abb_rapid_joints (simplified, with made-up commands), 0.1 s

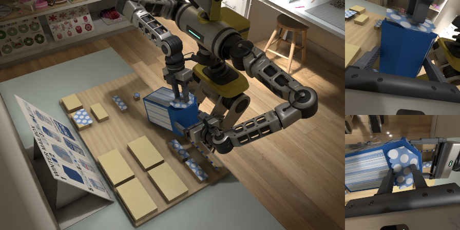R joints 113 -7 -96 93 -66 64 -95, 294 177 205, -6 27 -96, -18 94 28, 39. L joints 64 91 -92 113 -18 63 -108, 296 231 135, -4 -96 -29, -100 2 6, 100. Torso joints 379. Base. Camera 854 924 1018, -41 -59 -70, -83 56 2
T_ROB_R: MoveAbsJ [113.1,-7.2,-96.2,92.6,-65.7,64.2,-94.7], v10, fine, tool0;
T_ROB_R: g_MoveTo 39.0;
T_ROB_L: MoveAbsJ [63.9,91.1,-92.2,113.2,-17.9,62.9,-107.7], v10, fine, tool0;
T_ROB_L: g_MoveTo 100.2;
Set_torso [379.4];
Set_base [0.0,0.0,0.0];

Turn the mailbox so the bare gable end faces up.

T_ROB_R: MoveAbsJ [113.0,-7.0,-96.4,93.0,-66.0,63.9,-94.5], v20, fine, tool0;
T_ROB_L: MoveAbsJ [63.9,91.1,-92.3,113.2,-17.8,62.9,-107.7], v10, fine, tool0;
T_ROB_L: g_MoveTo 92.6;
